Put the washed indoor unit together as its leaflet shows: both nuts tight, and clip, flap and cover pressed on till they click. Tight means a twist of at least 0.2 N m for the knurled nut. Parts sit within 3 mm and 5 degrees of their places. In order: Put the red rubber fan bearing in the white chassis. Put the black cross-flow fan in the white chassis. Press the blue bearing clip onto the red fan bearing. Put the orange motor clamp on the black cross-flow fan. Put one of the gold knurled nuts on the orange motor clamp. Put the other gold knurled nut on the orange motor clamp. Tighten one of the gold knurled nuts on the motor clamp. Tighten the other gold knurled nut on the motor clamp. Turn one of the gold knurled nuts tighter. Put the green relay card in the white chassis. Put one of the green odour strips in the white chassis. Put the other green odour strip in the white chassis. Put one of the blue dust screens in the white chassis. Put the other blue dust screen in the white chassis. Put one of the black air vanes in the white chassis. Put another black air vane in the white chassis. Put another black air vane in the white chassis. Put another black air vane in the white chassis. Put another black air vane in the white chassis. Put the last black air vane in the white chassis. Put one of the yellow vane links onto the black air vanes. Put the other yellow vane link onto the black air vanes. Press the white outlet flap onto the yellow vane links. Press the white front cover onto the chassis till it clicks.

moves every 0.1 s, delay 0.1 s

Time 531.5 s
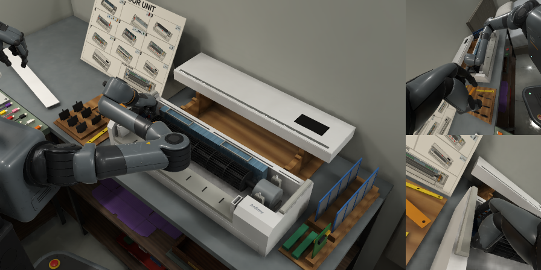C544 R446766551498600505580499560024t513518623i526571624m506545564r486543556e480719458 L354693531500600500400500499018t517478624i526430625m506456575r487460566e252685522

R500525500
R501521500
R501510499
R501503499
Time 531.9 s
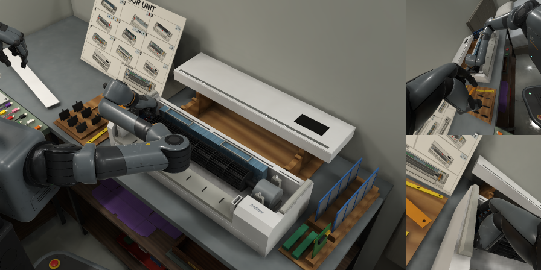C544 R446768551497600505580499560023t512518623i526571624m506545564r486543556e480720458 L354693531500600500400500499018t517478624i526430625m506456575r487460566e252685522

R501502500
hold
hold
hold
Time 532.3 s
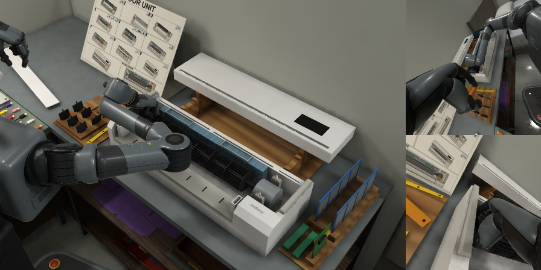C544 R446768551497600504580500560024t512518623i526571624m506545564r486543556e480720458 L355693531500600500400500499018t517478624i526430625m506456575r487460566e252685522

hold
R500501499
R500500499
R500499500
R500497500
hold
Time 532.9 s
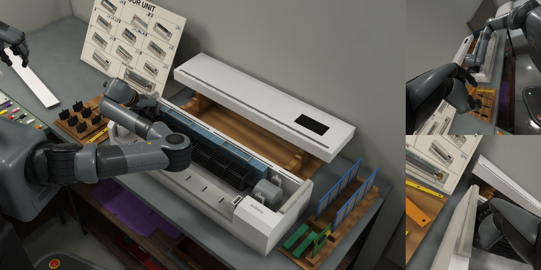C544 R446767551497600504580500560024t513518623i526571624m506545564r486543556e480720458 L355693531500600500400500499018t517478624i526430625m506456575r487460566e252685522

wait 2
Lt500501500i500498501
Lt500508501i501490502
Lt500521501i502478501
Lt500530499i503472499
Lt500527497i502476497
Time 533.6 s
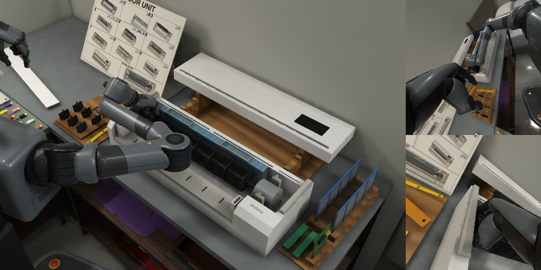C544 R446767551497600504580500560024t513518623i526571624m506545564r486543556e480720458 L355693531500600500400500499032t517486625i527419627m506456575r487460566e252685522

hold
hold
hold
hold
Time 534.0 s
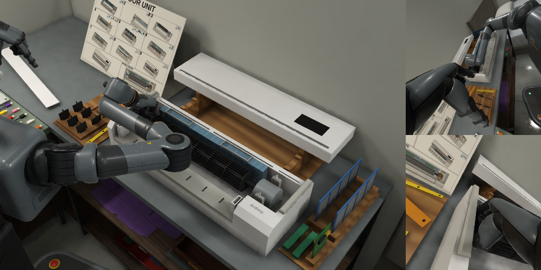C544 R446767551497600504580500560024t513518623i526571624m506545564r486543556e480720458 L355693531500600500400500499070t517512622i529395624m506456575r487460566e252685522

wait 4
Rt506532491i498472490 L501501500t500498501i500502501
Rt503516498i499486497 L508508505500498500500t500488502i499510501
Rt500499500i500499500 L516515512501495500500t500484500i498515501
Ri500501500 L525523519501493500500t500485497i499511500
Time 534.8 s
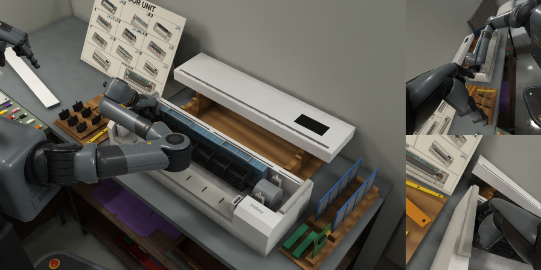C544 R446767551497600504580500560025t512517623i526571625m506545564r486543556e480720458 L357695533500600500400500497060t517506624i528402625m506456575r487460566e253685524

Rt500499500i500501500 L531528523501492499500t500489492i499510493
Rt500499500i500502500 L533530524502491499500t500488486i499511486
Rt500497500i500503500 L533530524502490499500t500489488i499511485
Rt503492500i501510500m500499505r500499504 L533530525502491499500t500491492i499510490
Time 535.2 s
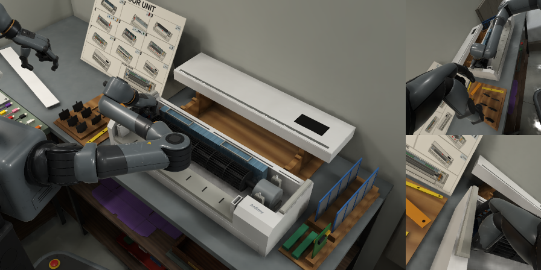C544 R447767551497600504580500560029t512515623i526574625m506545564r486543556e480719458 L371708543500600501401500484033t517488613i527419615m506456575r487460566e261691537

Rt504493500m500498507r500499505 L533530525502491499500t501495499i500505499m500500499r500500499
Rt504496500i501506500m500498507r500499505 L533531525503490499500t500497499i500500499m500499500r500500501
Rt502500500m500500506r500499505 L533531525503490499500i500502499m500499500
Rm500501504r500499505 L533530525502491499500i500502499m500500501r500500501e528513518
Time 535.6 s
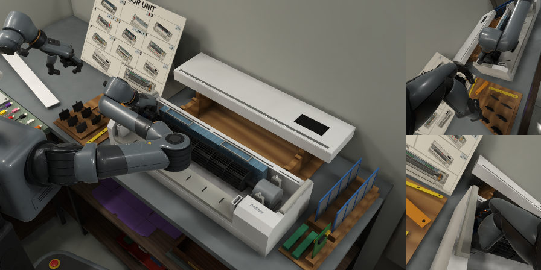C544 R447767551497600504580500560038t516508623i527583625m506543571r487541562e480719458 L385721554500600504405501470024t517481609i527425610m506456574r487460566e273697548

Rm500501503r500499504 L534530525502491499500i500502500
L534530525503491499500
L533531525502490499500
L533531526502490498500
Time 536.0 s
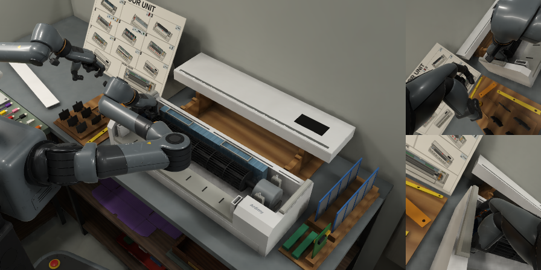C544 R447767551497600504580500560038t516509623i527583625m506544574r487540566e480719458 L400734565500600506409502458022t517480608i526427609m506456575r487460567e287704556

R500498500 L533531526502491498500
R500490500 L531532524502491499500
R500479500 L530534523502491499500
R500469499e501484500 L524539519503491499500e526516502
